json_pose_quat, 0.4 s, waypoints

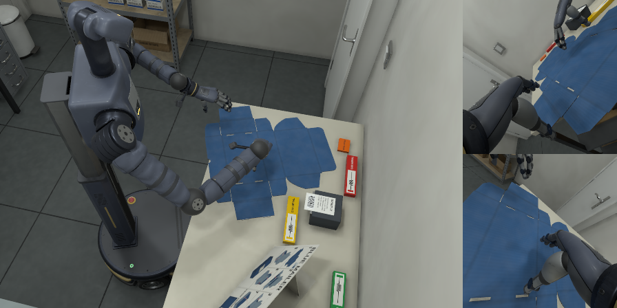R 562 -56 72, 0 0 -100, 35 94 0, 96, tips 15 -12 123, 21 106 124, 4 106 125, -13 107 122, -28 104 102. L 430 217 90, 37 0 -93, -87 36 -34, 96, tips 15 12 123, 21 -106 124, 4 -106 125, -13 -107 122, -28 -104 102. Base. Camera 303 -999 1437, 9 58 -81, 99 -15 1
{"right": {"position": [0.562, -0.056, 0.072], "rotation": [0.002, 0.176, 0.984, 0.000], "gripper": 0.096, "thumb": [0.015, -0.012, 0.123], "index": [0.021, 0.106, 0.124], "middle": [0.004, 0.106, 0.125], "ring": [-0.013, 0.107, 0.122], "little": [-0.028, 0.104, 0.102]}, "left": {"position": [0.430, 0.217, 0.090], "rotation": [0.155, -0.558, 0.808, -0.105], "gripper": 0.096, "thumb": [0.015, 0.012, 0.123], "index": [0.021, -0.106, 0.124], "middle": [0.004, -0.106, 0.125], "ring": [-0.013, -0.107, 0.122], "little": [-0.028, -0.104, 0.102]}, "base": [0.000, 0.000, 0.000]}

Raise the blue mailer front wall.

{"left": {"position": [0.363, 0.142, 0.072], "rotation": [0.169, -0.550, 0.797, -0.182]}, "base": [0.000, 0.000, 0.001]}
